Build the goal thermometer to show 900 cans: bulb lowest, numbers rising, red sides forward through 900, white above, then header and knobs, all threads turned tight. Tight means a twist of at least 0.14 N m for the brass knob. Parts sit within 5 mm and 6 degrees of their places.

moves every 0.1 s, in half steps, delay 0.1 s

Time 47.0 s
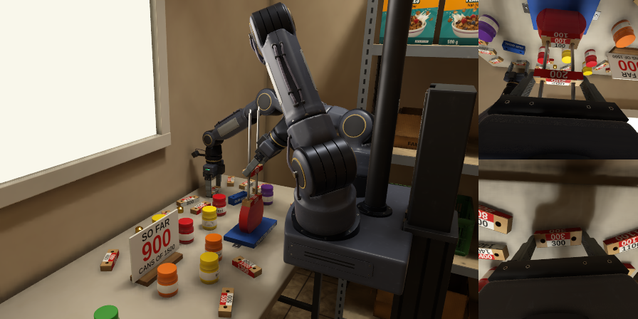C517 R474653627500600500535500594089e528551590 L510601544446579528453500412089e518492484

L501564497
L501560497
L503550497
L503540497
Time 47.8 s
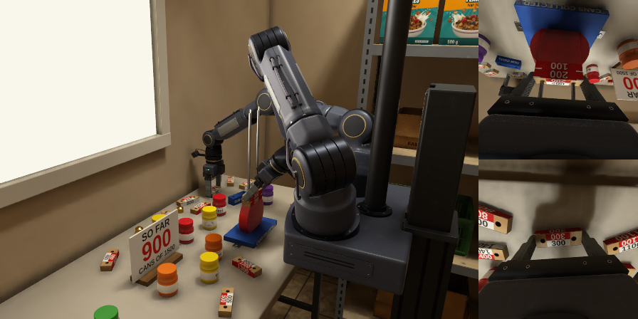C517 R474653627500600500535500594089e528551590 L510621544445579529453500411089e518504501

hold
L499500498
hold
hold
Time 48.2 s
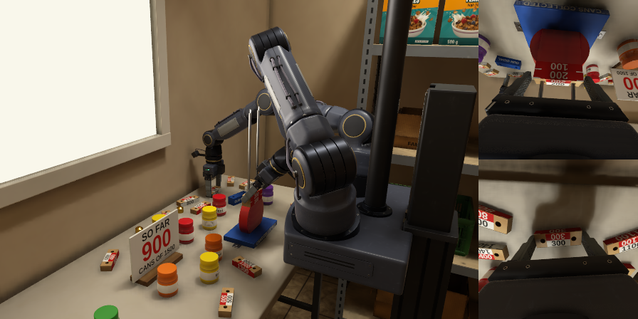C517 R474653627500600500535500594089e528551590 L510621544445579528453500412107e518505502

hold
R501488497 L508494494
R501474497 L517486488
R501450493 L531476477
R503428488500498500500 L543468463500498500500
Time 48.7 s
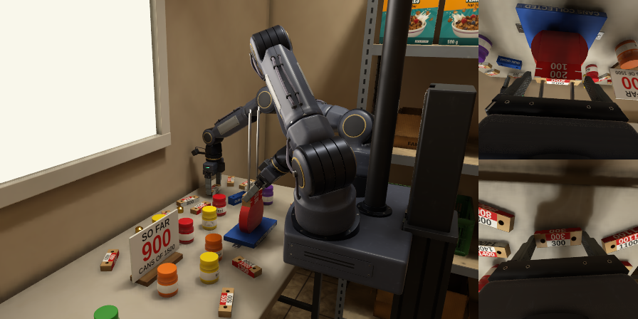C517 R474650627500600500535500594089e528550590 L512619543445579529453500412107e519504501

R505404478500490500500 L549462438500496500500
R508390468500480500500 L543460415500490500500
R508380455500460500500 L515472388500470500500
R512382444499442498500 L486490375500450500500
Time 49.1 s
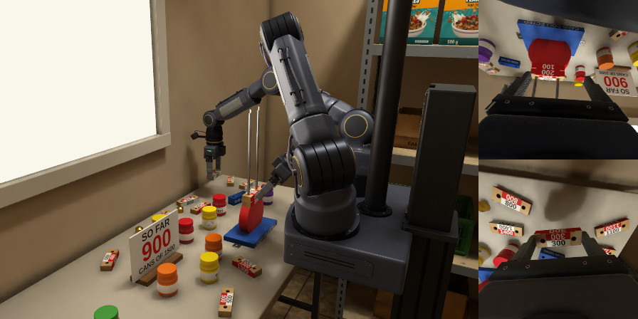C517 R475629622499600500524500597089e532533588 L521611529444579526459500409107e525496495

R514388434499428498500 L460504382500434500500
R516394429500422500500 L445506397500424500500
R517402425500422500500 L436506410500422500500
R517404420500424500500 L431502419500422500500
